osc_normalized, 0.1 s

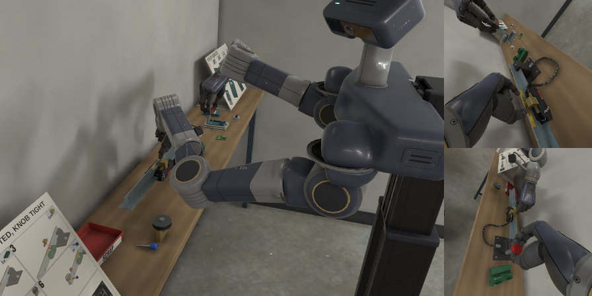R 500 -424 223, 16 0 -99, 42 91 7, 19, tips 14 30 124, 24 62 125, 5 64 126, -10 43 56, -22 41 51. L 589 -194 145, 35 0 -94, 0 100 0, 20, tips 15 -22 124, 15 -71 125, 7 -44 74, -10 -40 66, -21 -39 59. Base. Camera 157 867 721, 20 -88 -44, -97 -24 5

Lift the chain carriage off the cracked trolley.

[0.001, 0.009, 0.000, 0.000, 0.000, 0.000, 0.92, 0.000, 0.000, 0.000, 0.000, 0.000, 0.000, 0.000, 0.000, 0.000, 0.000, 0.000, 0.000, 0.000, 0.000, 0.000, 0.001, 0.010, 0.001, 0.000, 0.000, 0.000, 0.58, 0.000, 0.000, 0.000, 0.000, 0.000, 0.000, 0.000, 0.000, 0.000, 0.000, 0.000, 0.000, 0.000, 0.000, 0.000, 0.000, 0.000, 0.000]
